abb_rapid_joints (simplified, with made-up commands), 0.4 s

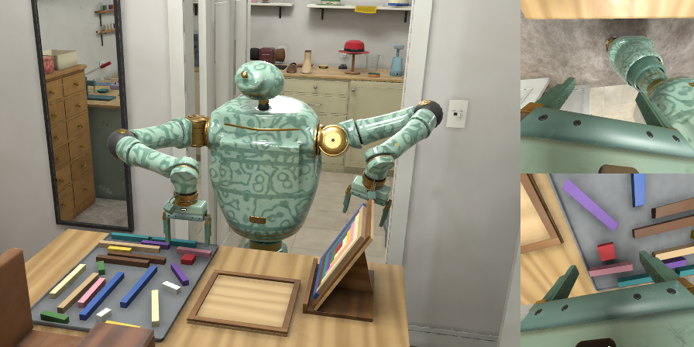R joints 104 34 -97 102 125 -102 99, 495 -137 78, 0 1 -100, 0 -100 -1, 110. L joints 30 112 -28 138 142 -91 47, 259 361 111, -22 -15 -96, -21 -96 19, 110. Torso joints 276. Base. Camera 1891 366 806, -92 -19 -33, -21 98 2
T_ROB_R: MoveAbsJ [104.1,34.0,-96.7,101.5,124.6,-102.2,98.8], v10, fine, tool0;
T_ROB_R: g_MoveTo 110.0;
T_ROB_L: MoveAbsJ [30.1,112.3,-27.5,138.4,142.0,-91.0,46.6], v10, fine, tool0;
T_ROB_L: g_MoveTo 110.0;
Set_torso [275.9];
Set_base [0.0,0.0,0.0];

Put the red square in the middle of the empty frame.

T_ROB_R: MoveAbsJ [103.0,33.2,-97.1,100.5,123.4,-101.8,98.4], v30, fine, tool0;
T_ROB_R: g_MoveTo 70.0;
T_ROB_L: MoveAbsJ [29.9,112.2,-27.5,138.3,141.9,-91.1,46.7], v10, fine, tool0;
